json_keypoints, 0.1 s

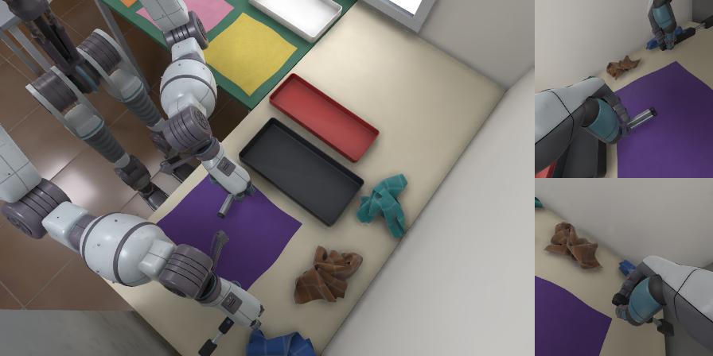R 727 -185 78, -1 0 -100, 100 -1 -1, 18, tips 22 38 153, 30 76 154, 6 77 154. L 516 20 79, 0 0 -100, -99 -15 0, 4, tips 22 -45 152, 30 -70 154, 5 -69 155. Base. Camera 784 -165 1047, -21 27 -94, 78 63 0
{"right": {"points": [728.5, -185.4, 198.2, 708.0, -184.9, 78.4, 746.3, -185.2, 78.0], "thumb": [21.9, 37.7, 152.5], "index": [29.6, 75.9, 154.0], "middle": [5.7, 76.9, 154.3]}, "left": {"points": [515.7, 19.6, 198.6, 504.0, 17.8, 78.6, 527.9, 21.4, 78.6], "thumb": [21.6, -44.7, 152.3], "index": [29.5, -69.5, 153.8], "middle": [5.4, -69.1, 154.5]}, "base": [0.0, 0.0, 0.000]}

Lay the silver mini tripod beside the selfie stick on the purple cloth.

{"right": {"points": [728.7, -185.0, 199.1, 715.8, -184.8, 79.2, 739.1, -185.0, 78.9], "thumb": [24.1, 61.2, 144.5], "index": [29.2, 60.0, 148.3], "middle": [6.4, 68.1, 150.8]}, "left": {"points": [509.6, -10.5, 193.6, 499.2, -12.7, 73.6, 519.1, -11.0, 73.5], "thumb": [23.7, -66.7, 144.3], "index": [29.1, -55.7, 148.0], "middle": [6.1, -59.5, 149.7]}, "base": [0.0, 0.1, 0.000]}
